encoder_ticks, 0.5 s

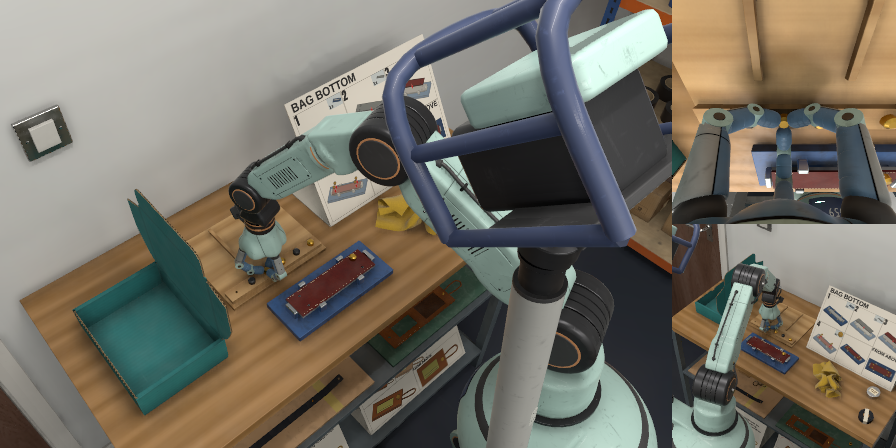R joints -16 43 87 -3 44 140, 527 155 21, -1 0 -100, -53 -85 1, 10, tips 0 -13 132, 11 7 132, -11 6 132. Torso joints 282. Base. Camera -162 612 1095, 48 -46 -75, -69 -73 0
1869,2536,3035,2017,2549,3638,10,0,-13,132,11,7,132,-11,6,132,282,0,0,2048

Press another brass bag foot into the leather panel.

1870,2487,3043,2019,2590,3634,0,0,-4,126,-2,0,123,1,-1,122,282,0,0,2048
